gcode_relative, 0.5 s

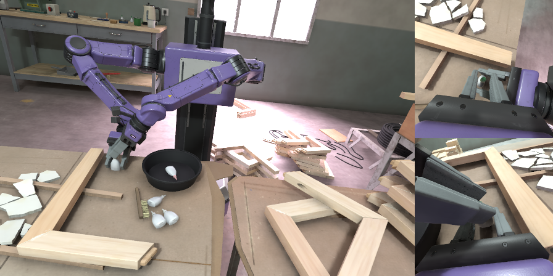R 513 -280 24, 87 -4 -50, -5 -100 0, 42. L 509 -279 76, 9 -61 -79, -99 -14 0, 29. Camera 1249 -31 545, -88 7 -46, 2 99 11

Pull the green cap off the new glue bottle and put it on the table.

T1 G91 G1 X0.0 Y0.0 Z0.0 A0.0 B0.0 C0.0 S31.9
T2 G91 G1 X-0.2 Y-0.2 Z-0.4 A0.0 B0.0 C0.0 S19.0
